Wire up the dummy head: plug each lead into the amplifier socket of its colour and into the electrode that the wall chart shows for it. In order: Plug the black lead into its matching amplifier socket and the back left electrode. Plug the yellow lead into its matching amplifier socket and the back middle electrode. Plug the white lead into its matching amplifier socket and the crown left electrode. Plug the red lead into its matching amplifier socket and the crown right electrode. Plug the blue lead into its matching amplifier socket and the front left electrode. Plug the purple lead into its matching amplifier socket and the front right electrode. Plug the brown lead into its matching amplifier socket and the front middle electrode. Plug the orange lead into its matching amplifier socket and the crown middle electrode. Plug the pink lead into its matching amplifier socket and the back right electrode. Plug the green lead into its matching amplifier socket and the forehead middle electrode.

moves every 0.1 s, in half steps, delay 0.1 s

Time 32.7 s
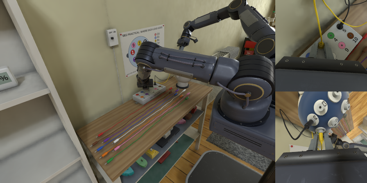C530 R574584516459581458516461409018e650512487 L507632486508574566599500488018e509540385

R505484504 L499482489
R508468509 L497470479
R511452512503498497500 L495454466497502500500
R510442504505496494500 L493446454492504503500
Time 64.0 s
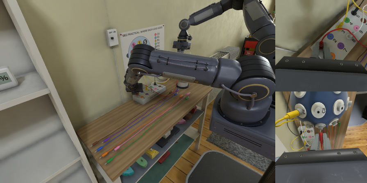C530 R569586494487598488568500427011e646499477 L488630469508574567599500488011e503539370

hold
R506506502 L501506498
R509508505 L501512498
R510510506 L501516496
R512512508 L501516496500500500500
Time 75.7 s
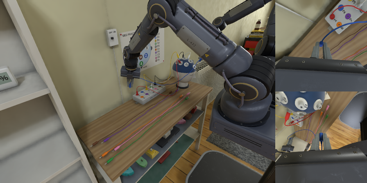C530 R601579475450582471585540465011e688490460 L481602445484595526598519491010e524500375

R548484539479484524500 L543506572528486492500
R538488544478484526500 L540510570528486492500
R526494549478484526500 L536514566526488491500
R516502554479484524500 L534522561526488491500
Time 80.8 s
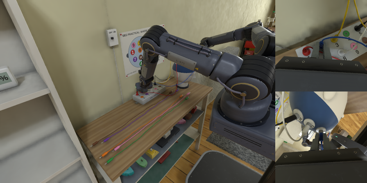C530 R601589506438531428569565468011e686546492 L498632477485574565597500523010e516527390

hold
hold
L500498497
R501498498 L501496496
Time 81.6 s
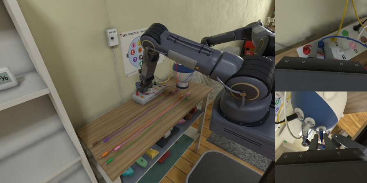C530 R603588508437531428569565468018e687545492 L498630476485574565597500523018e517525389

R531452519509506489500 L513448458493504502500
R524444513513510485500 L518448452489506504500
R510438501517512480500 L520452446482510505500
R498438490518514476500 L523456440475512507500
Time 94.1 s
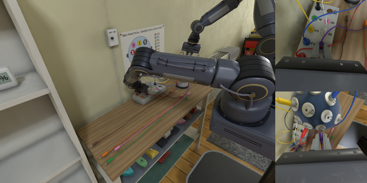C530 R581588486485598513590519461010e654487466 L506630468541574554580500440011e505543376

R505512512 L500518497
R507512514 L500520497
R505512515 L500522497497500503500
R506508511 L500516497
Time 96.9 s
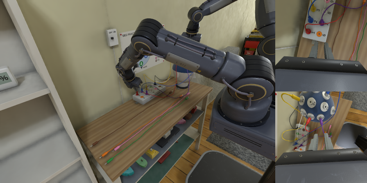C530 R577570476499597524588512454018e651481457 L491615447524591534578503437018e509520370

R469528460516512485500 L448492426472504526500
R470546461516512485500 L447496424471502528500
R474558466514512483500e401538504 L449500424471502525500
R475566471514512483500 L448504426471504525500
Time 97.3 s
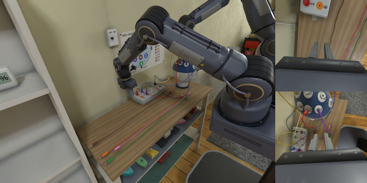C530 R570577467514593534584507447018e633485457 L479614431506599513576504435018e513512371

R480572477516512485500 L447508424472504526500
R483576483515510486500 L448510423471504528500
R486578488512510486500 L448512426472504526500
R490582494512510486500 L450514427472504526500
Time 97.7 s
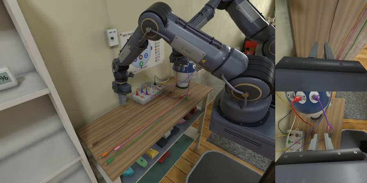C530 R565593463528586542580503440018e612495456 L467616414487599491573504432018e516509374

R490580496512510486500 L451516428472502526500
R491582498513510488500 L451518428469502526500
R492580501513510488500 L450518430470504525500
R492578501512510486500e441586483 L451522428472504526500
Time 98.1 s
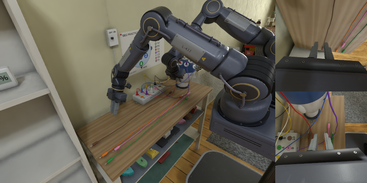C530 R562612462541578548575501434018e595510452 L455621398468590471571503430018e518511380

R490576502512508486500e446590482 L454524431471502528500
R488570505512508489500e455588482 L456526435472502526500
R485556511509506492500 L459526443476504524500
R481544515505504494500 L465532451481504518500
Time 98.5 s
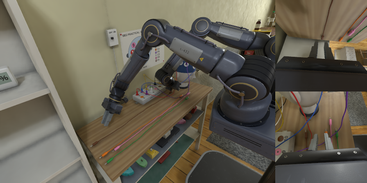C530 R559628463551569551570500429018e583529447 L444626383452575455569501428018e518520389

R479534521503502497500 L472536462487502512500
R482522521 L480534472
R486512517 L490526484497500503500
R494504510 L498512493
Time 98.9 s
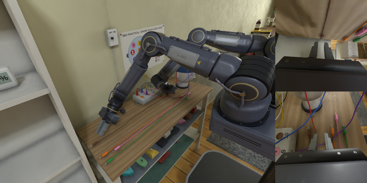C530 R555634467554567551569499428018e579540445 L438634376446567450568500427018e517531393

R499502504 L501504498
R502500501
hold
hold
hold
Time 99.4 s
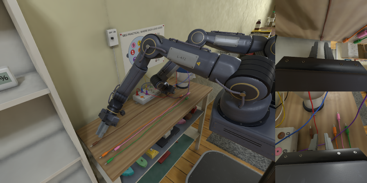C530 R554635468554567551569500428018e579542445 L438635375446567450568500427018e516533393

hold
L504496501
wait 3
R508506507502494501500 L497504495
R512512513502488501500 L494512489
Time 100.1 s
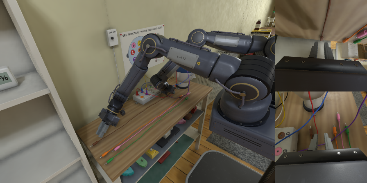C530 R554635468554567551569500428018e579541445 L438635376446567450568500427018e516533393

R509514524500488500500 L492514488
R502512531500490500500 L494510489
R494508534500494500500 L498504493500498500500
R488502535 L501500498
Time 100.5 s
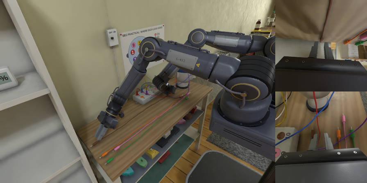C530 R555638473549567556575500434018e580541447 L436638373446567450568500427018e515536392

R486500531
R492500525 L500500497
R500510516 L491512489
R506522511 L483522480
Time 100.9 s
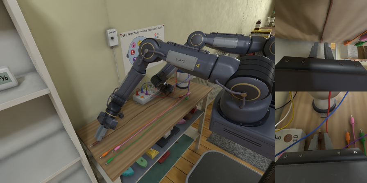C530 R552639479549567556576500435018e580545448 L436638373446567449569500427018e514537392

R508522507 L485520481
R509510505 L492508491
R507502504 L500500497
L501498498
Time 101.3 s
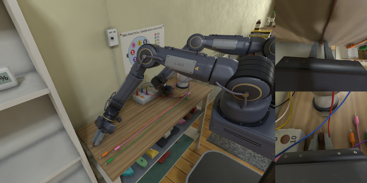C530 R553643481549567556576500435018e580547449 L432643370446567449569500428018e512541390

hold
hold
R501498498499500502482 L501498498499500502482
hold
hold
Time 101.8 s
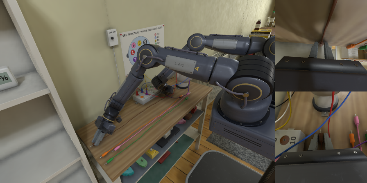C530 R553643481548567556576500435018e580547449 L432643370446567449569500428018e512542390

hold
hold
hold
hold
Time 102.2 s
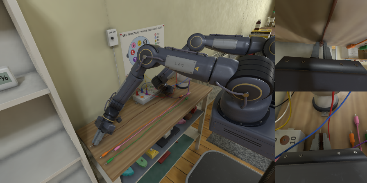C530 R553643481548567556576500435010e580547449 L432643369446567449569500428010e512542390

hold
R507494492 L505488504
R514488481 L509476508501500498500
R520480465500498500500 L518460516503500497500
R526472451 L527448526505500494500
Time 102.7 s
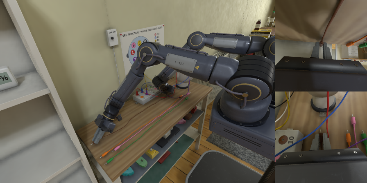C530 R555641479548567556576500435010e580545449 L433640371446567449569500427010e512539390

R529464448496496502500e510448501 L538442541511498491500
R530460447490492505500 L546440554515498486500
R528454450485488505500 L554442563516498485500
R525448450481484507500 L558444567519498485500
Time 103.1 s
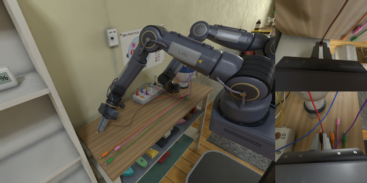C530 R561633467543571555579499439010e582533449 L442627381452575455569501428010e516525388

R523440456478482510500 L561444570519498485500
R523434459476480509500 L563444574517498483500
R522432463476480509500 L563446574517498483500
R520428465476480509500 L563448576517498483500
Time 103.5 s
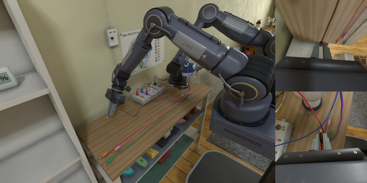C530 R565620458531582548587496452010e591515452 L454616396462586465570502429010e521511384

R522426466476480509500 L565452578517498483500
R520428467478480510500e577442525 L565458575517496483500
R521430473478480510500 L568466578519498485500
R524430481476478509500 L572474582520498483500
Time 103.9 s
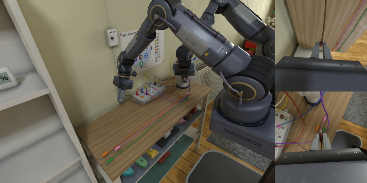C530 R569605450517591537594496467010e607499456 L468606413474594477572503431010e525503381

R527434494476480509500 L572482582520498483500
R526438507478480510500 L574488586520498480500
R528444522479480508500 L574496583520498480500
R532446533478480507500 L577500585524496479500
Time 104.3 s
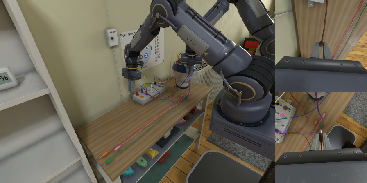C530 R574591450506597523599498483010e628489460 L484603431487599491573503432010e527501381

R534450543478482510500 L577500585526496480500
R536452550478482510500 L578500587527498478500
R536454553479480508500 L578500587525498477500
R535454554479480508500 L577500585525496477500
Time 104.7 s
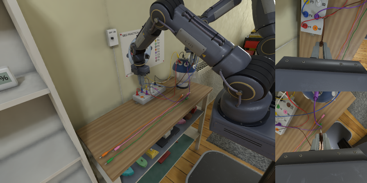C530 R582580460496600507600504497010e651485462 L501603450503600509575503434010e526503384

R535456557479480508500 L575502584525496477500
R536460556479480508500 L575504584527498476500
R533468553479480508500 L569510582527498478500
R531478553479480508500 L564518579527496478500
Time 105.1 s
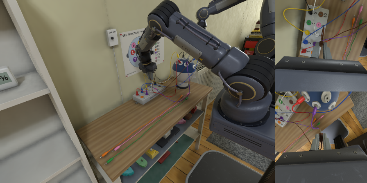C530 R589571473490599490599511510010e665484461 L517604469520594527577502437010e524509387

R528492553479480508500 L559528575525496477500
R523506552481480507500e514540544 L551540569525498477500
R517520547483484507500 L541550560526498480500
R513532543486486507500 L535558552523498483500
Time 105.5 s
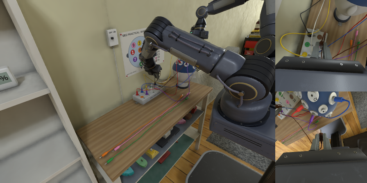C530 R595570485486595473596520522010e670489467 L529611486534583544579500438010e520521392

R504536535490490505500 L524560539516498488500
R499536528 L516558524509498492500
R496528517499498502500 L508542509505498497500
R495518506 L502524501
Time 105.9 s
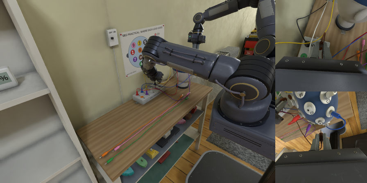C530 R595578492485593466593524526010e670498476 L534624494540575553580500439010e517537396

R497508500 L500510497
L501502498
hold
hold
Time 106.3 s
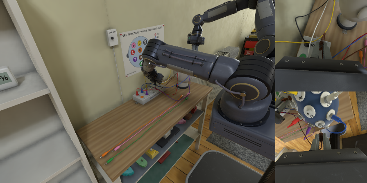C530 R595580493485593466593525527010e669500477 L534626494540575553580500440010e517540396

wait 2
R500498497 L498500496
L497500495
hold
R500498497
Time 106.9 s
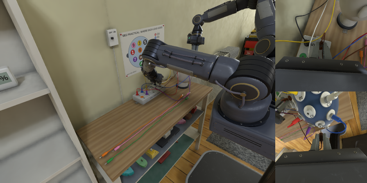C530 R594580493485593466593525527010e669500477 L534626493540575553580500440010e517540396

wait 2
L507502492501500498500
L512506486
L511508488
L501508496
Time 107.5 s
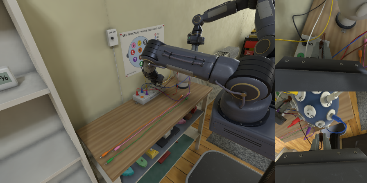C530 R594580493485593466593525527010e669500477 L535627492540574554580500440010e516540395

L491504508
L481500518
L477498523
L480498520
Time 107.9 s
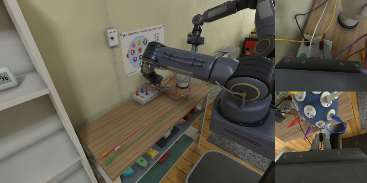C530 R594580493485593466593525527010e669500477 L533628495540574553580500440010e516543396

L493492508
L507490492
R500500497 L514492483
R497504500 L516498479
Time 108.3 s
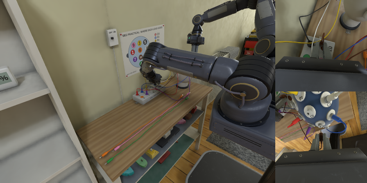C530 R594580493485593466593525527010e669500477 L532627496540574554580500440010e517544398

R495508503 L512506486
R493512505501500498500 L505512494
R495514503 L501512498
R496510502 L500510497
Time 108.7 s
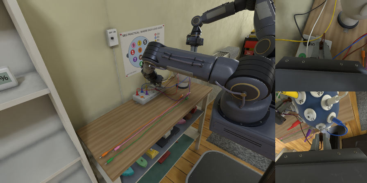C530 R593582494486593467593524527010e668501479 L534629494540574554580500440010e516543396

hold
R498502499 L501506498
L501504498498502499500
hold
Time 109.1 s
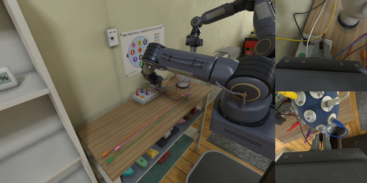C530 R593583494486593467593524527010e667502479 L534630494541574554580500440010e516544396

hold
R497506500 L501506498
R496508502 L501512498
R495512503 L500516497
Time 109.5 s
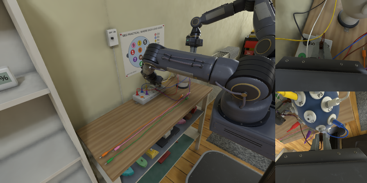C530 R593583494486593467593524527010e667502480 L534630494541574553579499439010e516545396

R493514505 L501518496
R495516506 L501520496
R495516506502500501500 L501522496
R496510505
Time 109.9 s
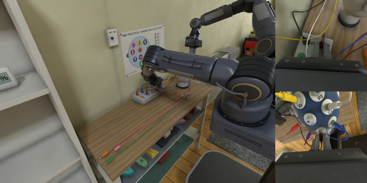C530 R592585495486593466593524527010e666504481 L533632494541573554580500439010e516547396

hold
R499504502 L500506497
R500498497 L501500498
R501496496 L501498498
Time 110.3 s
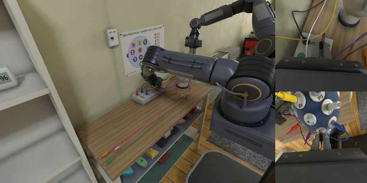C530 R592585495486593466593524527010e666504481 L533632494542573554579499439010e516547396

hold
hold
R501496496500500500510 L500498497502500501510
R500496497500500500508 L500498497502500501508
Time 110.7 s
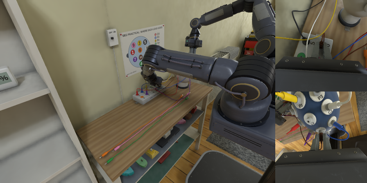C530 R592585495486593467593524527010e666503480 L534632494541574553579499439010e516546397

hold
hold
hold
hold
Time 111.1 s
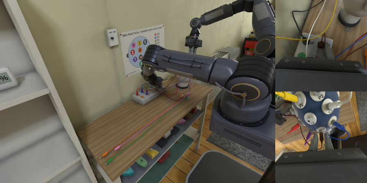C530 R592584495486593467593524527018e666503480 L533632494541574553579500439018e516546396

R503494497 L500492494
R506484500 L495482490
R506466502 L488466484
R505448504 L481446476499500502500
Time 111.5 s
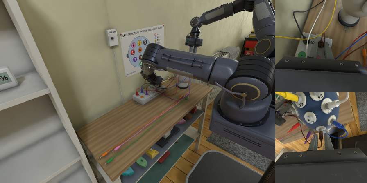C530 R593582495486593467593524527018e667502480 L533630492541574553579500439018e516544395

R500436503504504498500 L475434468493500505500
R495432503510510495500 L469430462489502509500
R482434500515516492500 L464436456485502514500
R469436496519520490500 L458444448481502515500
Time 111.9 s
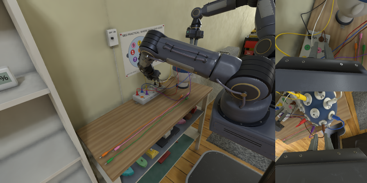C530 R592568497487595472595520523018e667497475 L527616485537579549579501439018e515531390

R457442489522522490500 L455454436479502518500
R449452482523522488500 L451468425479502518500
R449466477523524488500 L449480416479502518500
R452484466523524488500 L447490409479504518500
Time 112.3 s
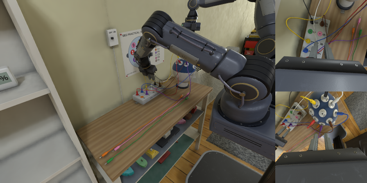C530 R582557494491599490599510509018e660490469 L516607471526590536578502438018e518516385

R457504455523522488500 L444496400477504520500e514456475
R464522447522522490500 L443502398479502518500
R471536442522524490500 L446502397479502518500
R476546439523524488500 L445504396479502518500
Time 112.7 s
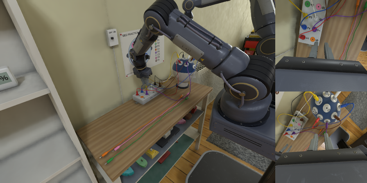C530 R573559485500600508600501492018e651487466 L504607450514597520577503436018e521506379

R480554435523522488500 L443504398477502520500
R481558433522522490500 L443506398476502521500
R483560435522524490500 L446508397475504523500
R483562440522524490500e414524489 L446510400473504522500
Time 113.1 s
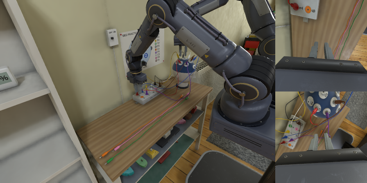C530 R569572471511597524597495475018e638487462 L491608427499600504575503434018e523500373

R484566449522524490500 L446516400472502523500
R486572458523524488500 L446522400473502525500
R488578468523524488500 L449528397472504526500
R490582478522522490500 L451530398472504526500
